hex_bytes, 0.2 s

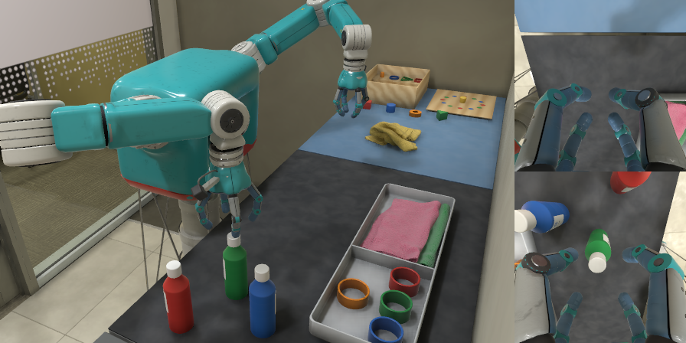R -60 479 698, 0 100 0, -27 0 96, 69, tips 0 -41 123, 41 0 123, 0 42 123, -41 0 123. L 266 466 1234, 0 100 0, 96 0 28, 32, tips 0 23 123, 23 0 123, 0 -23 123, -23 0 123. Base. Camera 1465, -1 47 88, 100 2 0

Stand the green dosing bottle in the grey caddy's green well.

8077FF8AD8008008008DF80085A7F477C8007E680077C7E68848007E6800800800800800800BE7800800800800800800800800800800800800800800800
